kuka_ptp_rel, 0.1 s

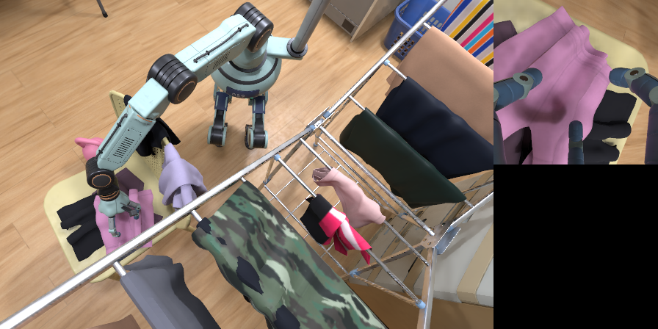R joints 38 61 52 41 42 -5, 633 -407 547, 45 4 -89, 48 -86 20, 79, tips 0 -48 147, 41 24 147, -41 24 147. Torso joints 6. Camera 745 -54 1552, -34 8 -94, -4 99 10

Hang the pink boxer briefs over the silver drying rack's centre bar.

PTP_REL {A1 -0.03, A2 0.31, A3 -0.16, A4 0.09, A5 -0.13, A6 -0.11}
